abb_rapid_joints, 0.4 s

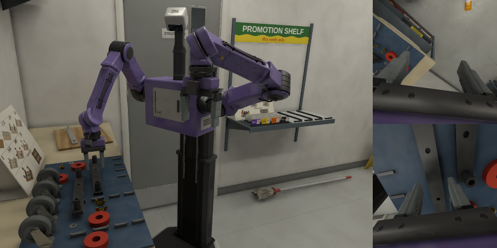R joints 143 -15 11 108 20 -38 141, 465 -126 66, 0 0 -100, 85 -52 0, 50. L joints 152 68 55 97 58 142 151, 437 392 358, 0 0 -100, 0 100 0, 94. Torso joints 779. Base. Camera 1041 805 550, -76 -58 -27, -61 79 2
T_ROB_R: MoveAbsJ [142.9,-15.0,10.7,107.9,19.8,-38.4,140.7], vmax, fine, tool0;
T_ROB_R: g_MoveTo 49.7;
T_ROB_L: MoveAbsJ [151.5,68.1,54.5,97.3,57.8,142.3,150.8], vmax, fine, tool0;
T_ROB_L: g_MoveTo 94.0;
Set_torso [778.6];
Set_base [0.0,0.0,0.0];

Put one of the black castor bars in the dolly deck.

T_ROB_R: MoveAbsJ [136.9,-16.4,9.8,106.4,19.2,-33.2,138.9], vmax, fine, tool0;
T_ROB_L: MoveAbsJ [151.6,68.2,54.5,97.4,57.8,142.3,150.8], vmax, fine, tool0;
